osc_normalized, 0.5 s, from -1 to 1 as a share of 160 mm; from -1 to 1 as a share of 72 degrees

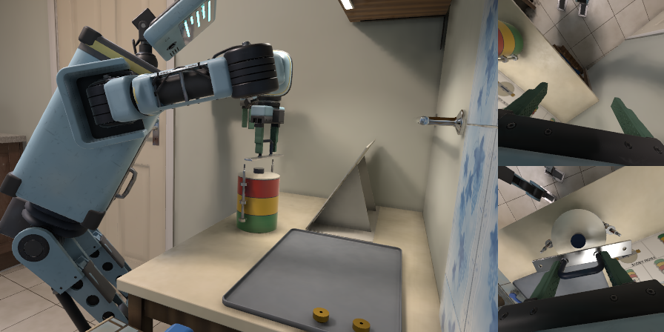R 462 -142 243, -1 -1 -100, 74 68 -1, 67. L 478 191 295, 0 0 -100, 0 100 0, 110. Base. Camera 192 -1082 346, 23 96 -16, 97 -22 4

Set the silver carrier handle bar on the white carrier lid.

[-0.080, 0.086, -0.039, 0.002, -0.007, -0.001, -0.04, 0.000, 0.000, 0.000, 0.000, 0.000, 0.000, -1.00, 0.000, 0.000, 0.000]
